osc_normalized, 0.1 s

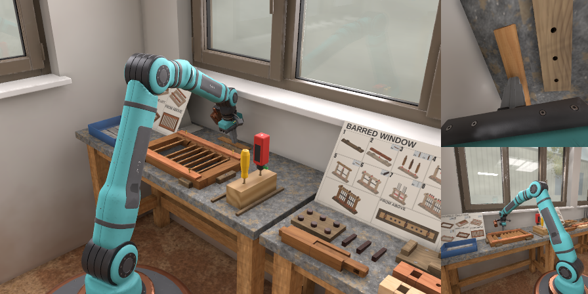R 825 -280 21, 19 -14 -97, -78 58 -24, 0. Camera -942 -547 797, 90 17 -41, 18 -98 -1

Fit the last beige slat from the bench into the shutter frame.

[-0.058, -0.084, 0.001, 0.000, 0.000, 0.000, 1.00]
